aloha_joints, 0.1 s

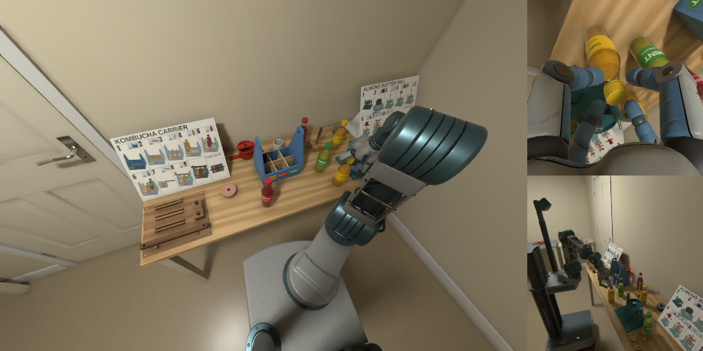R joints 52 0 -8 131 -21 40 -34, 440 -314 176, 37 -1 -93, 93 -2 37, 45, tips 0 -32 157, 32 0 157, 0 32 157, -32 0 158. Torso joints 575. Base. Camera 13 149 733, 59 -11 -80, -19 -98 0
[0.900, -0.007, -0.132, 2.290, -0.374, 0.697, -0.586, 0.28, 0.000, -0.032, 0.157, 0.032, 0.000, 0.157, 0.000, 0.032, 0.157, -0.032, 0.000, 0.158, 0.575, 0.000, 0.000, 0.000]

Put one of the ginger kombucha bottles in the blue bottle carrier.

[0.900, -0.007, -0.127, 2.285, -0.374, 0.697, -0.586, 0.27, 0.000, -0.030, 0.157, 0.029, 0.000, 0.157, 0.000, 0.029, 0.157, -0.029, 0.000, 0.158, 0.575, 0.000, 0.000, 0.000]
